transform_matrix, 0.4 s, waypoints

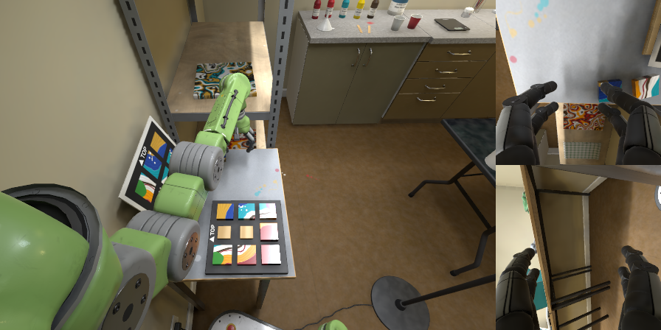R -13 -262 669, -90 -26 -36, 35 10 -93, 126, tips 18 -74 147, 18 74 147, -18 74 147, -18 -74 147. L 658 275 945, 0 0 -100, -37 93 0, 65, tips 18 41 147, 18 -40 147, -18 -40 146, -18 41 147. Base. Head 20 51. Camera 104 27 1583, 59 22 -78, 35 -94 0
right matrix: -0.275 0.345 -0.897 -0.013 0.961 0.102 -0.256 -0.262 0.003 -0.933 -0.360 0.669; gripper: 0.126; thumb: 0.018 -0.074 0.147; index: 0.018 0.074 0.147; middle: -0.018 0.074 0.147; ring: -0.018 -0.074 0.147
left matrix: -0.930 -0.369 -0.002 0.658 -0.369 0.930 0.000 0.275 0.002 0.001 -1.000 0.945; gripper: 0.065; thumb: 0.018 0.041 0.147; index: 0.018 -0.040 0.147; middle: -0.018 -0.040 0.146; ring: -0.018 0.041 0.147
base: 0.000 0.000 0.000
head: 0.356 0.892

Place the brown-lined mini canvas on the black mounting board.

right matrix: -0.275 0.346 -0.897 -0.013 0.961 0.102 -0.255 -0.262 0.004 -0.933 -0.360 0.668
left matrix: -0.927 -0.376 -0.006 0.660 -0.376 0.927 0.000 0.291 0.006 0.002 -1.000 0.927; gripper: 0.066; index: 0.018 -0.041 0.147; middle: -0.018 -0.040 0.147; ring: -0.018 0.040 0.147
head: 0.353 0.892
